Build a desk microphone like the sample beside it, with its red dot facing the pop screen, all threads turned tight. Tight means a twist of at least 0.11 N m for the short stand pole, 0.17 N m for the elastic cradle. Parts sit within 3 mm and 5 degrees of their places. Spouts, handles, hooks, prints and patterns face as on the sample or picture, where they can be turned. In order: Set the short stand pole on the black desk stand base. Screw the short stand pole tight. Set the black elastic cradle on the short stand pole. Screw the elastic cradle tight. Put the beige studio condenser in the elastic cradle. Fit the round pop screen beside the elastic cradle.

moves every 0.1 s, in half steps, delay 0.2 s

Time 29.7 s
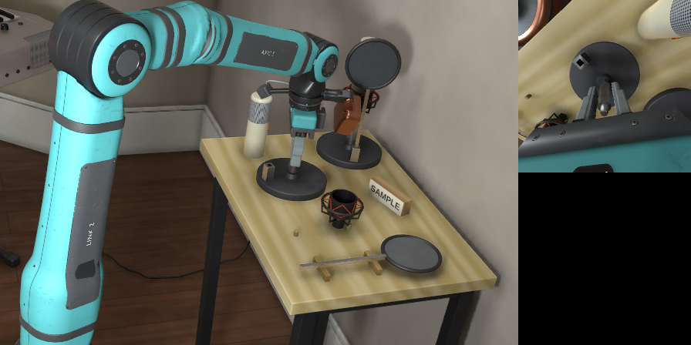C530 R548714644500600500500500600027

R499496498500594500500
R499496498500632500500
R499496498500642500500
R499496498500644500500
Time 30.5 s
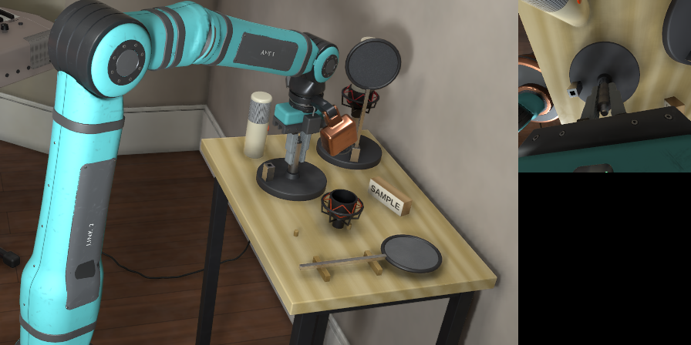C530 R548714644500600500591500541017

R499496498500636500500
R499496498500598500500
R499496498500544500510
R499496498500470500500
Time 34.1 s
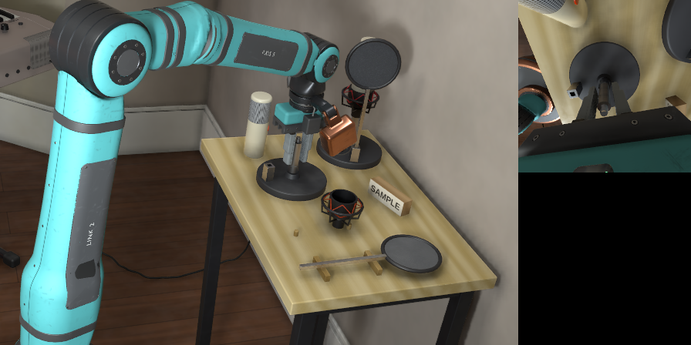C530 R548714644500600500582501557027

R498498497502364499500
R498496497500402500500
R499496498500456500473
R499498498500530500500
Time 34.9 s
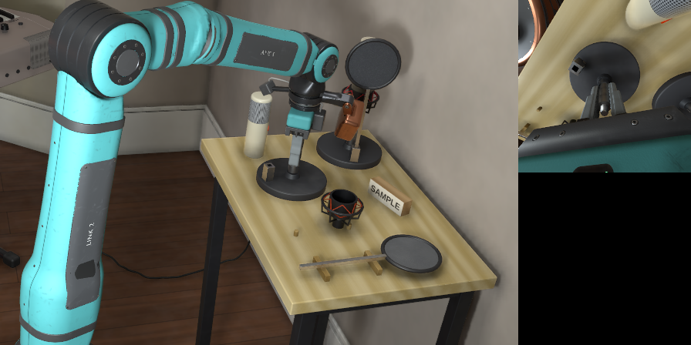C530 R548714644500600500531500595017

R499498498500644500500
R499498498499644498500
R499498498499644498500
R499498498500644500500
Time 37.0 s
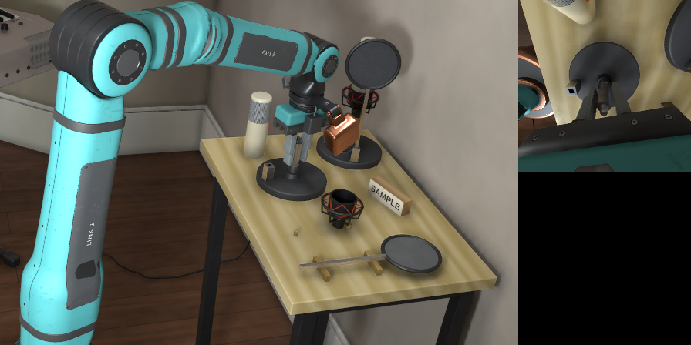C530 R548714644500600499575501566027

R498496497502404499500
R498496497500456500473
R499498498500530500500
R499498498500588500500
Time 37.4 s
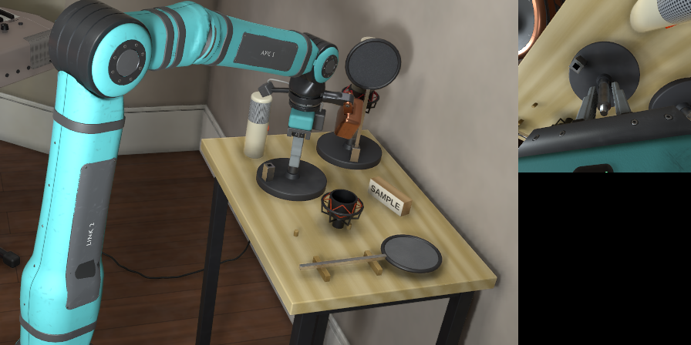C530 R548714644500600500507500600027

R499498498500628500500
R499498498500642500500
R499498498500644500500
R499498498500644500500
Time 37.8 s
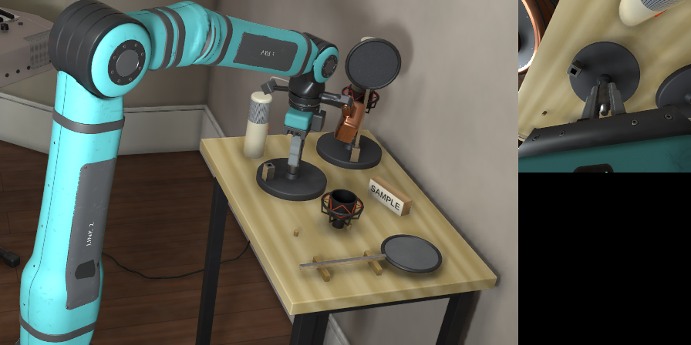C530 R548714644500600500540500592017

R499498498500644500500
R499498498500644500500
R499498498500644500500
R499498498500636500500
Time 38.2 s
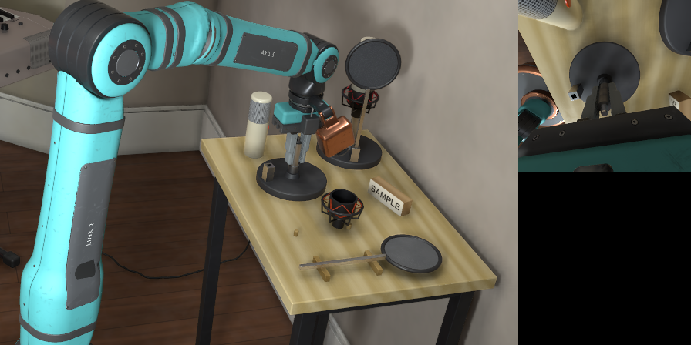C530 R548714644500600500591500541017

R499498498500596500500
R499498498500552500500
hold
hold
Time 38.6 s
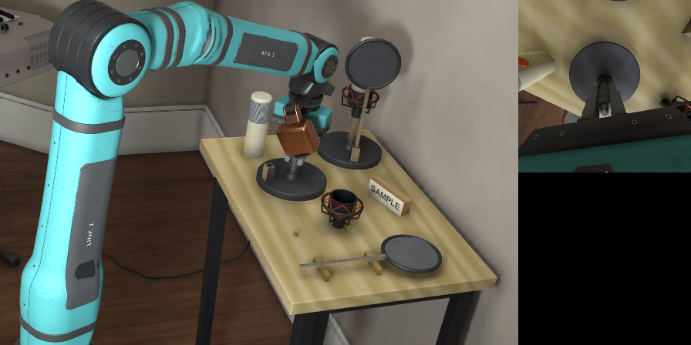C530 R548714644500600500590500456017

hold
hold
R499498498500454500510
R499498498500406500500
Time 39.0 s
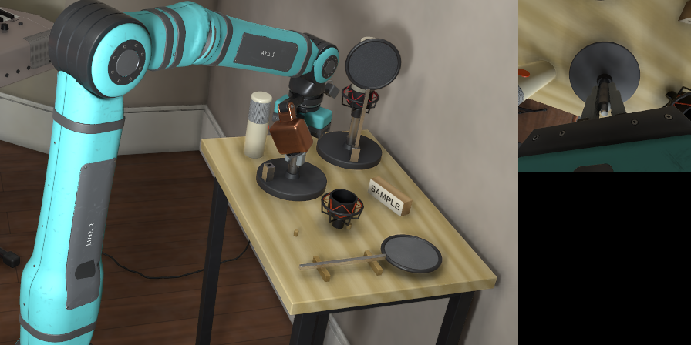C530 R548714644500600500586500450017

R499498498500368500500
R499496498500358500500
R499496498502356499500
R499496498502356499500
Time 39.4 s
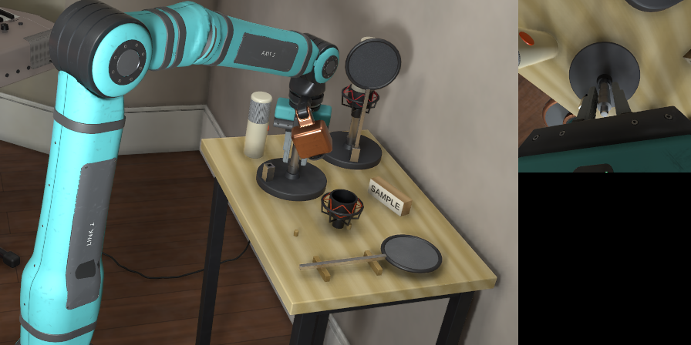C530 R548714644499600500600501498027

R499498498502356499500
R499498498500356500500
R499498498500356500500
R498496497500364500500
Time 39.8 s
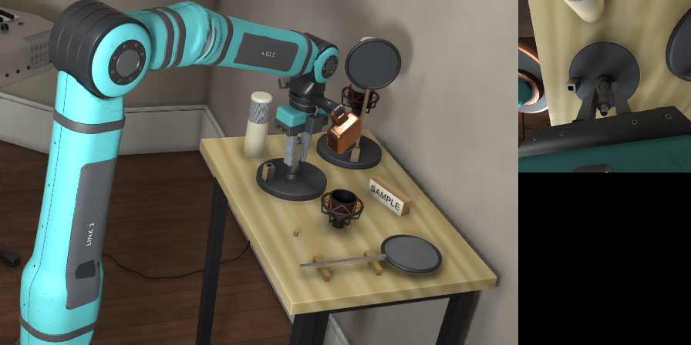C530 R548714645500600500568500573027

R498496497502404499500
R498496497502454499473
R499498498502520499500
R499498498500570500500
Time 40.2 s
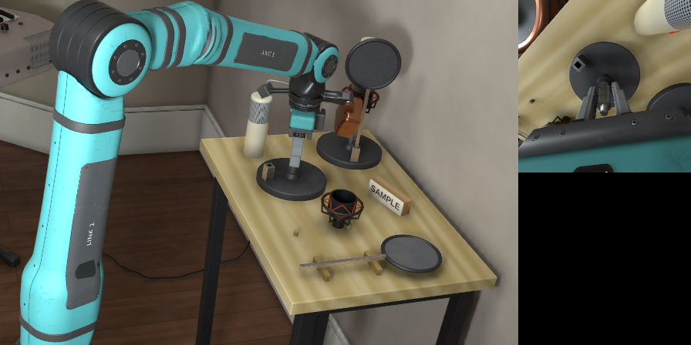C530 R548714644500600500504500600025

R499498498500602500500
R499498498500612500500
R499498498500614500500
R499498498500614500500
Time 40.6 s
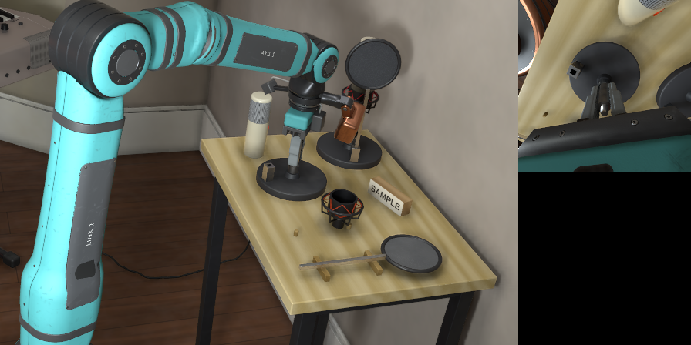C530 R548714644500600500540500592017

R499500498500610500500
R499500498500604500500
R499502498500592500500
R499502498500578500500
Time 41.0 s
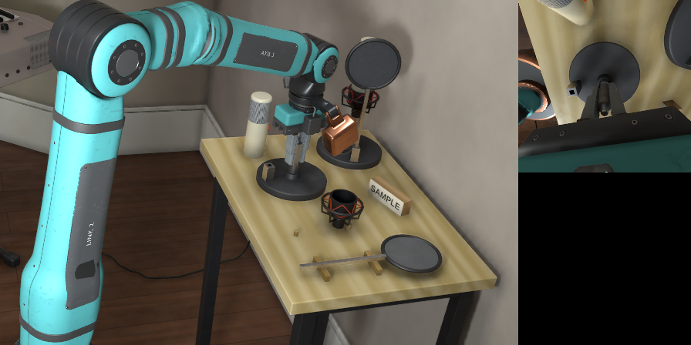C530 R548714644500600500584500555017

R499502498500560500500
R499502498500546500500
R499502498500528500500
hold
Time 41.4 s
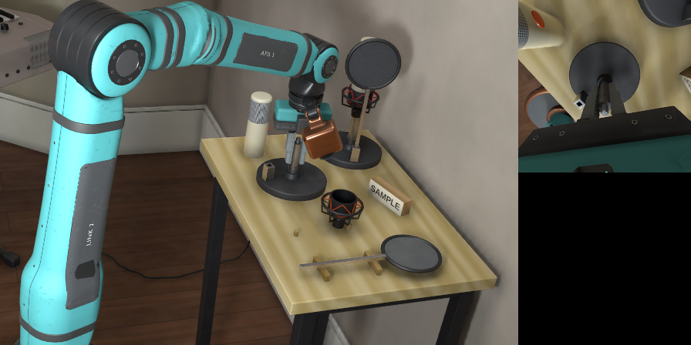C530 R548714644500600500600500507017

hold
hold
R499498498500500500500
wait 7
R499498498500500500512
hold
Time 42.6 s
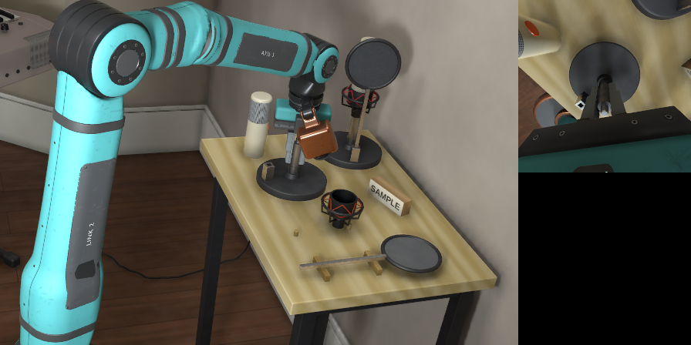C530 R548714644500600500600500500017

hold
R498484497500502500500
R498468497500504500500
R499438498500490500500
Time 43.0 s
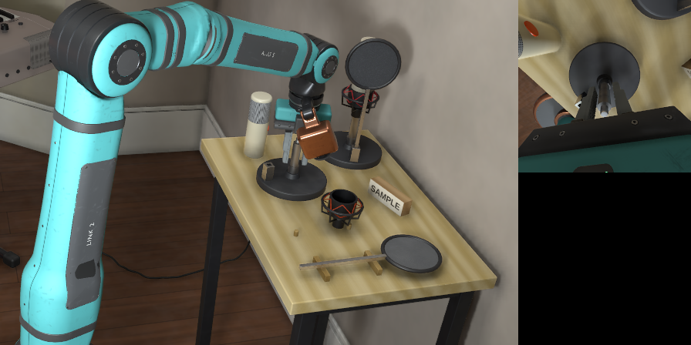C530 R548715645500600500600500500029

R501412497500468500500
R504406491500438500500
R511420476502416499540
R516446466502400499540
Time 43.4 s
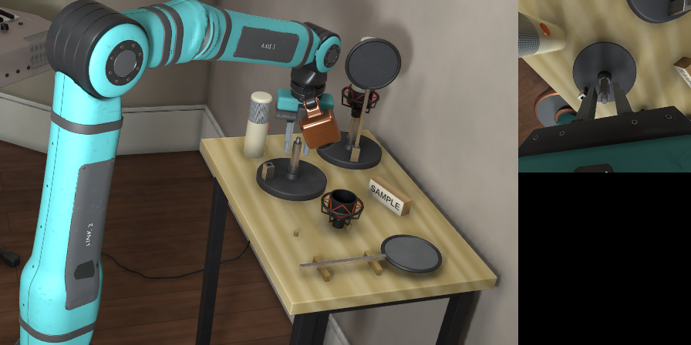C530 R548709644500600500600500501029

R522470460500394500540
R524484459500390500537
R524494459500390500500
R521498458502390499500
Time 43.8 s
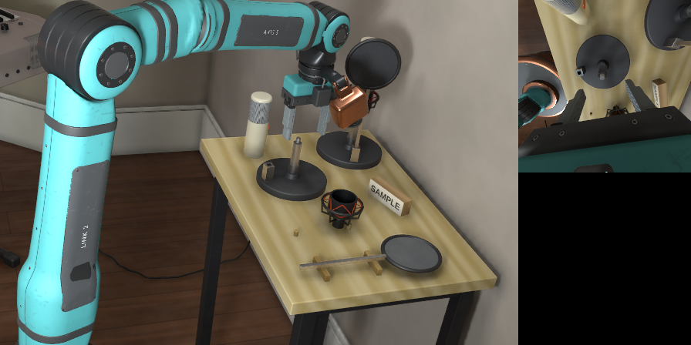C530 R551696640500600500584500554080

R519500459502390499500
R520502461501390497500
R521504463499390498500
R521506463499392498500
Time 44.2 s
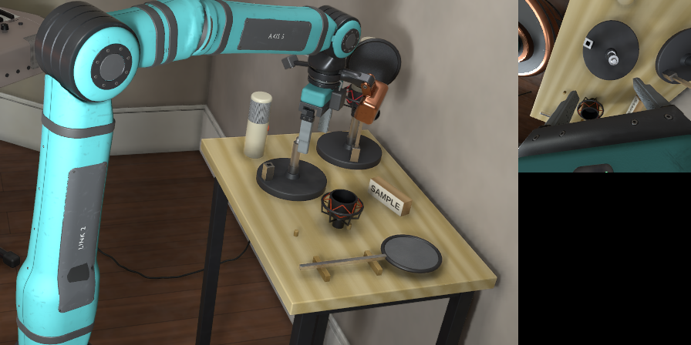C530 R555696634500600500535500594099

R520506464500392500500
R518506462500392500500
R518506462500390500500
R518508462500390500500
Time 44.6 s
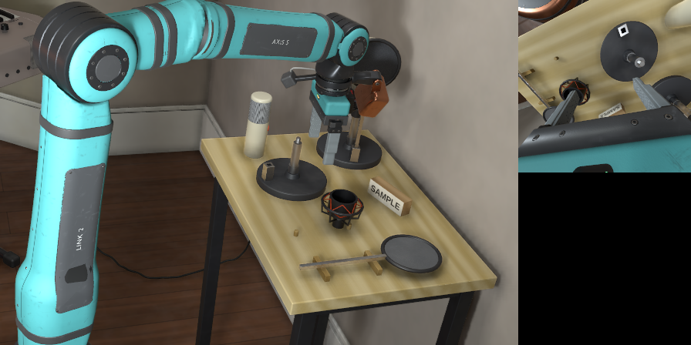C530 R559697628500600500472500596099

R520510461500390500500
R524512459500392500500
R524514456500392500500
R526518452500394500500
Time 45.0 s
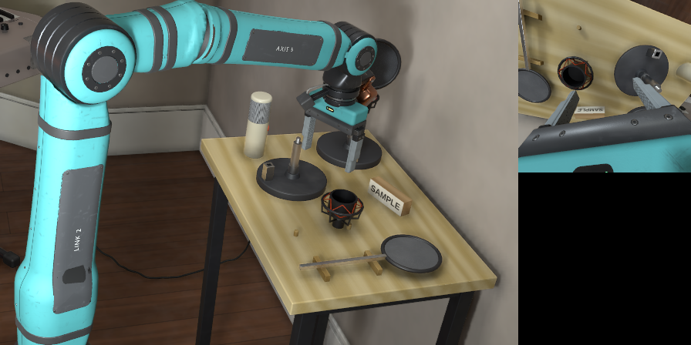C530 R562699622500600500420500560099

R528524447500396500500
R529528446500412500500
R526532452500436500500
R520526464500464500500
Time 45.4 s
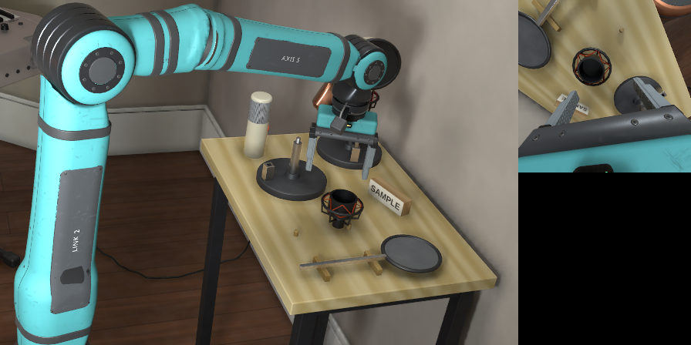C530 R566701615500600500400500510099

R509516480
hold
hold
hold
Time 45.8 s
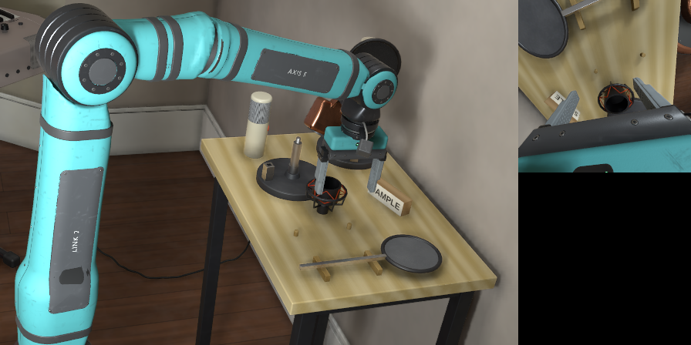C530 R571707608500600500404500473099

hold
R498496501500498500500
R494492509500492500500
R487490518500480500500
R481490526500462500500
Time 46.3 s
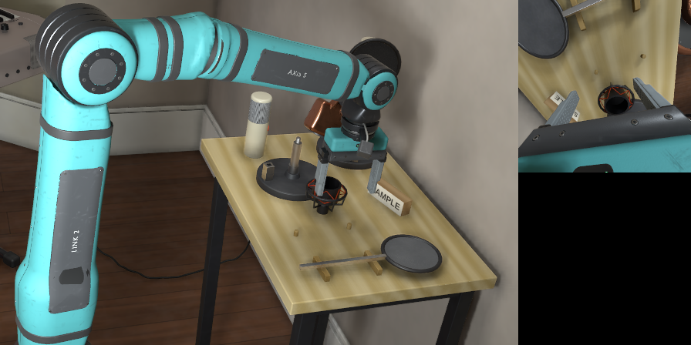C530 R571707608500600500404500473099

R477492531500444500500
R475496535500432500500
R474498538500430500500
R477502534500442500500
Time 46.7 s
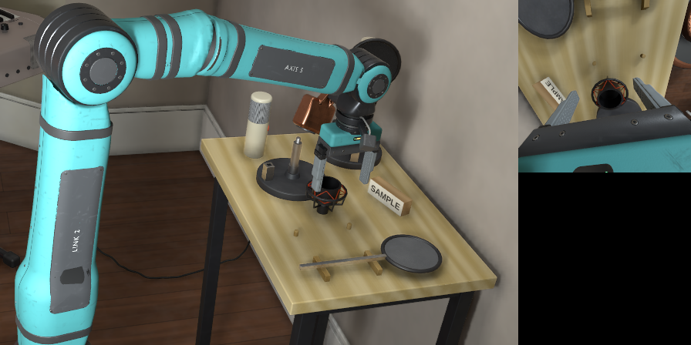C530 R568706612500600500413500451099

R479506530500458500500
R486506519
hold
hold
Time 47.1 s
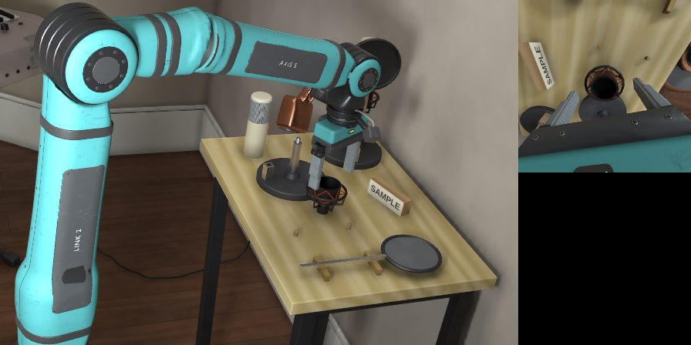C530 R564707618500600500433500426099

hold
R499510498
R499526498
R499540498
R499544498
